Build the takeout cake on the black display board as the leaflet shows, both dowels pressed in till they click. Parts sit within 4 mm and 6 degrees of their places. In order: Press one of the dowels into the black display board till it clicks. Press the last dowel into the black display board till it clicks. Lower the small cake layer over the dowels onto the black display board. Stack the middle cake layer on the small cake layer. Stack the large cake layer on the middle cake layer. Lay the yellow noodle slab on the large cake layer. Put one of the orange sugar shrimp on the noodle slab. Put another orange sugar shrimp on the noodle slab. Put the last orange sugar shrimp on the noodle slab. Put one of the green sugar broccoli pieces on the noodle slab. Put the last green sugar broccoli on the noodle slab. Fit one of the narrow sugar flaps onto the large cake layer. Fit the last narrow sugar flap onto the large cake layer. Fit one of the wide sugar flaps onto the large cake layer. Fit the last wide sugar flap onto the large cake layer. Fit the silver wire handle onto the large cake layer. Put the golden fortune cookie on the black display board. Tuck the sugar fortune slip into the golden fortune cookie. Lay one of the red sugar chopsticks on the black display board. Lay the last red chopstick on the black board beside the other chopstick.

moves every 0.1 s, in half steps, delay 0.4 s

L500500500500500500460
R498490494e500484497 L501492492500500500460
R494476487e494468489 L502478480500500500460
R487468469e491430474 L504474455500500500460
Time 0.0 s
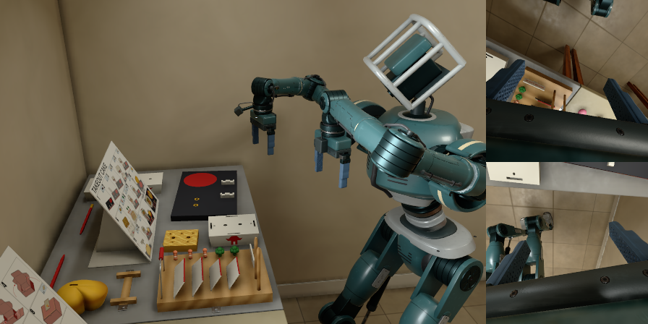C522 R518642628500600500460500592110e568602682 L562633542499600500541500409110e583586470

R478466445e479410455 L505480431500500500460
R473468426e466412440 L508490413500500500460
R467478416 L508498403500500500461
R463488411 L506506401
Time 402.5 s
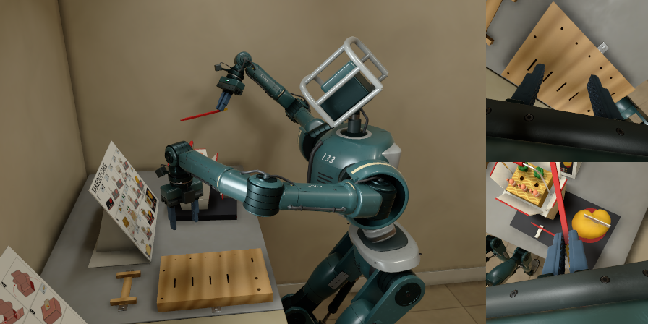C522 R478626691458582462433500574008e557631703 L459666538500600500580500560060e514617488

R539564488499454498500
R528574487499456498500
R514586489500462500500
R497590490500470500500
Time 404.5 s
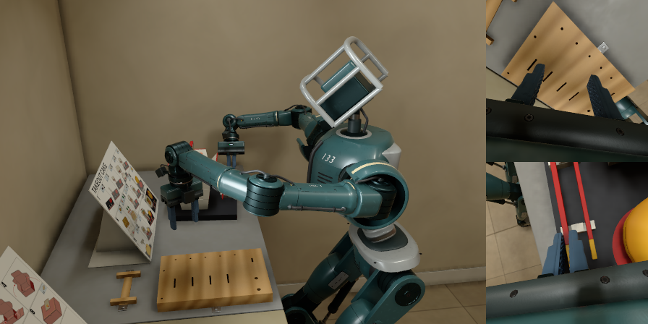C522 R488691686501582442400500499008e561637703 L459666538500600500580500560060e514617488

R500514500
R500512500
hold
R500502500501500502500
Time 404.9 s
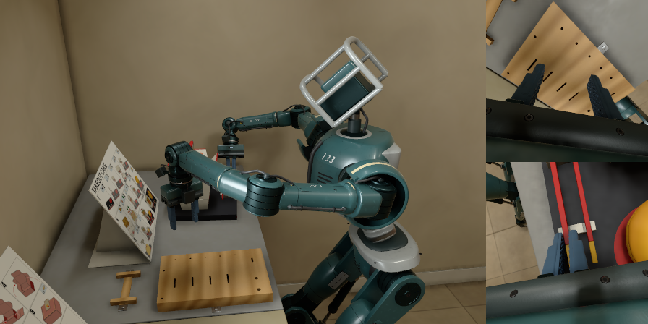C522 R487695685501582442400500499008e560637703 L459666538500600500580500560060e514617488

hold
hold
R500502500500500500508
hold
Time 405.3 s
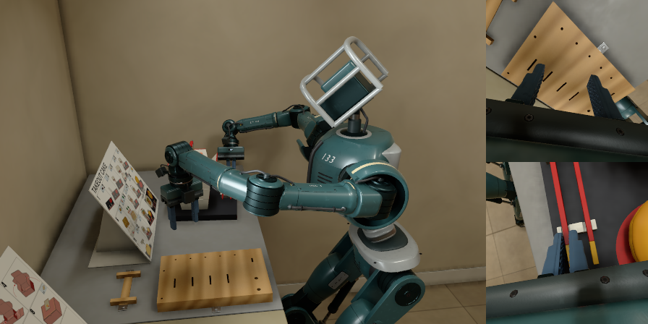C522 R487697685501582443400500499008e559637703 L459666538500600500580500560060e514617488

hold
hold
R500496500
R500480500
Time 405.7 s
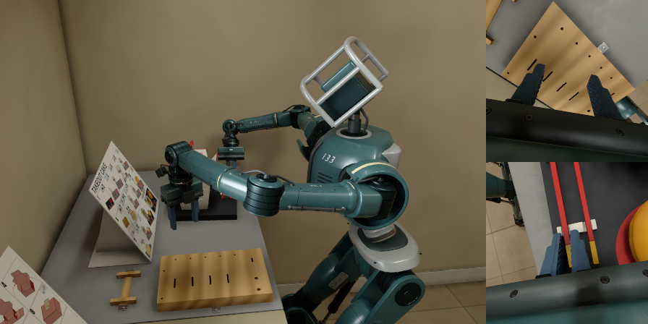C522 R487697685500582443400499499015e560637703 L459666538500600500580500560060e514617488

R500462500500500500540
R506444501500500500540
R511432501500500500539
R524424504
R538420505
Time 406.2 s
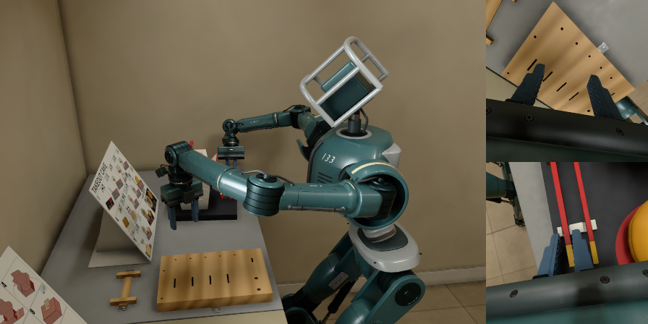C522 R487695685500582443400499499016e560637703 L459666538500600500580500560060e514617488

R545418504
R545416504
R542422504500498497500
R539430504
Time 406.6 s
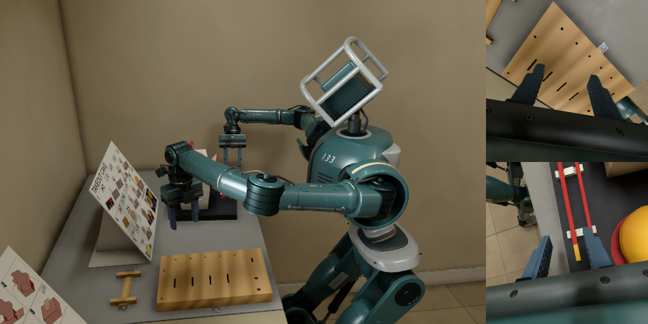C522 R490681685500582443400499499048e564639703 L459666538500600500580500560060e514617488

R531446503
R520464502e508490501
R508482501e508488501
hold
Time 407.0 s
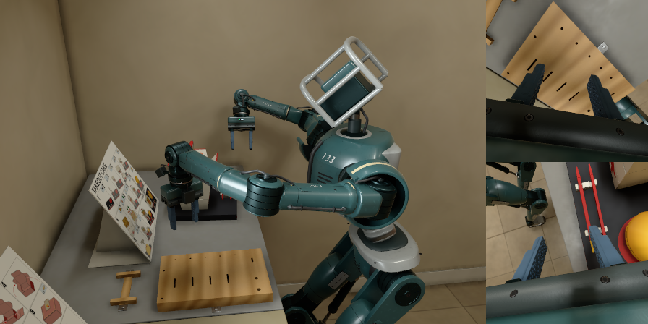C522 R500663686500582443400500499060e569642703 L459666538500600500580500560060e514617488

R499500498
hold
hold
hold
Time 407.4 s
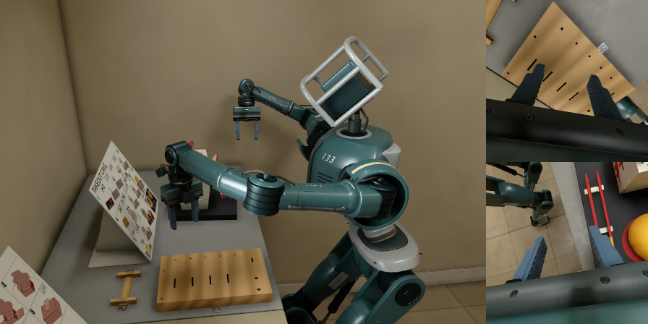C522 R505654687501582443400500499060e571640704 L459666538500600500580500560060e514617488

hold
hold
hold
hold
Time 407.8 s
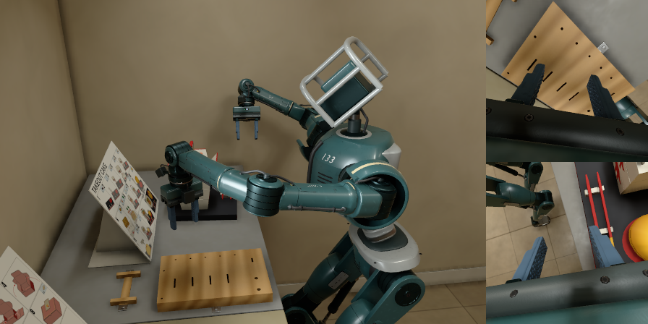C522 R504654687501582443400500499060e571640704 L459666538500600500580500560060e514617488

hold
hold
hold
hold
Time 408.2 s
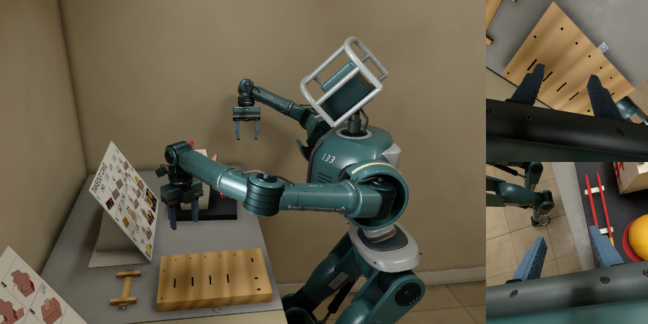C522 R504654687501582443400500498060e571640704 L459666538500600500580500560060e514617488

hold
hold
hold
hold
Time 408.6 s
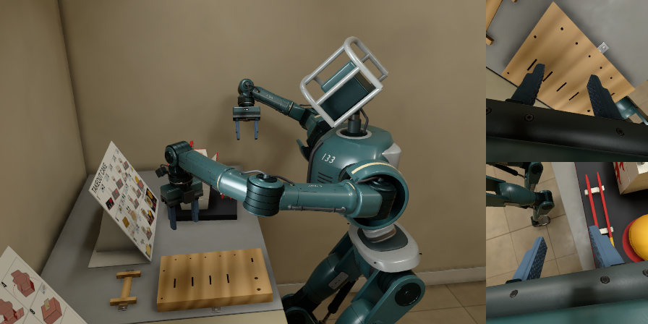C522 R504654687501582443400500498060e571640704 L459666538500600500580500560060e514617488

done
